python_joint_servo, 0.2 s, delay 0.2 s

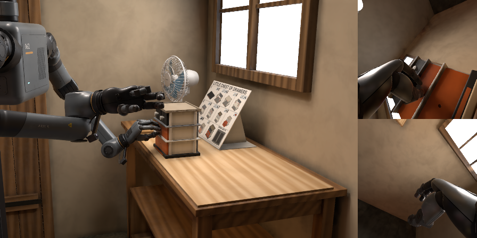R joints -1 73 -33 128 -52 -72 21, 518 -357 1098, 52 -85 12, 83 53 15, 50, tips 17 14 124, 27 80 125, 6 80 125, -13 40 67. L joints 1 54 -48 72 -112 -82 139, 504 354 860, 95 31 0, -13 42 -90, 9, tips 18 -31 123, 24 -56 125, 6 -57 124, -13 -40 62. Torso joints 675. Base. Camera 590 -1274 1262, 1 98 -21, 100 0 1
right.servo_j([-0.020, 1.272, -0.578, 2.239, -0.904, -1.260, 0.368])
right.gripper.move(0.050)
right.move_thumb(0.017, 0.014, 0.124)
right.move_index(0.027, 0.080, 0.125)
right.move_middle(0.006, 0.080, 0.125)
right.move_ring(-0.013, 0.040, 0.067)
left.servo_j([0.015, 0.941, -0.839, 1.255, -1.960, -1.433, 2.426])
left.gripper.move(0.009)
left.move_thumb(0.018, -0.031, 0.123)
left.move_index(0.024, -0.056, 0.125)
left.move_middle(0.006, -0.057, 0.124)
left.move_ring(-0.013, -0.040, 0.062)
torso.move(0.675)
base.move(0.000, 0.000, 0.000)

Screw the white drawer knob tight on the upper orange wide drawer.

right.servo_j([-0.019, 1.271, -0.578, 2.238, -0.904, -1.260, 0.368])
left.servo_j([-0.001, 1.214, -0.871, 1.485, -2.017, -1.085, 1.919])
left.gripper.move(0.000)
left.move_thumb(0.018, -0.047, 0.119)
left.move_index(0.023, -0.047, 0.121)
left.move_middle(0.006, -0.050, 0.121)
left.move_ring(-0.013, -0.041, 0.058)
